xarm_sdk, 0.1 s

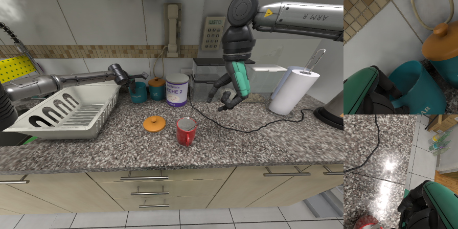R 450 -153 1101, 13 46 -88, -38 -79 -48, 18, tips 15 24 124, 15 70 125, 7 44 74, -10 40 66, -21 39 59. L 763 204 987, 30 4 -95, -95 -12 -30, 0, tips 15 -39 123, 17 -51 125, 7 -45 63, -10 -43 56, -22 -42 51. Camera 145 -2 1307, 77 -2 -63, -3 -100 0
right.set_servo_cartesian([449.5, -153.0, 1100.6, -151.5, 3.9, -23.3])
right.set_gripper_position(157)
right.move_thumb(15.0, 24.1, 124.3)
right.move_index(15.3, 69.7, 125.4)
right.move_middle(6.6, 43.9, 74.2)
right.move_ring(-10.1, 40.0, 66.3)
right.move_little(-21.2, 39.2, 59.4)
left.set_servo_cartesian([762.7, 203.9, 987.1, -162.4, -0.1, -82.7])
left.set_gripper_position(0)
left.move_thumb(14.9, -38.9, 123.2)
left.move_index(16.8, -50.6, 125.0)
left.move_middle(6.6, -45.1, 62.9)
left.move_ring(-10.1, -43.2, 55.7)
left.move_little(-22.0, -42.3, 50.6)

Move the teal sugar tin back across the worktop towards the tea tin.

right.set_servo_cartesian([449.0, -153.1, 1100.8, -151.5, 3.9, -23.3])
right.set_gripper_position(159)
right.move_thumb(15.1, 23.8, 124.3)
right.move_index(15.2, 69.8, 125.4)
right.move_middle(6.6, 43.0, 73.7)
right.move_ring(-10.2, 39.9, 66.3)
right.move_little(-21.0, 39.5, 59.1)
left.set_servo_cartesian([764.6, 206.9, 987.7, -162.2, -0.1, -82.7])
left.move_thumb(19.4, -60.9, 113.4)
left.move_index(21.6, -27.6, 113.3)
left.move_middle(6.6, -45.1, 62.8)
left.move_ring(-10.4, -42.6, 55.7)
left.move_little(-21.6, -42.2, 50.6)
